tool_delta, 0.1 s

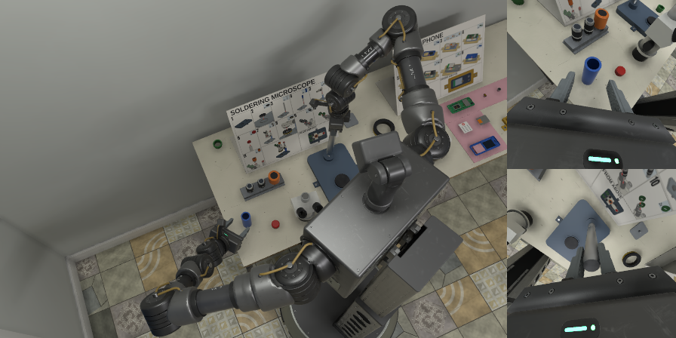R 210 1465 856, 0 100 0, 13 0 99, 24. L -147 1605 539, 40 62 68, 86 -1 -51, 59. Base. Camera 1704, -5 90 43, 100 6 0

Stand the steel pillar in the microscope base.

R499499504500500500485 L500500500
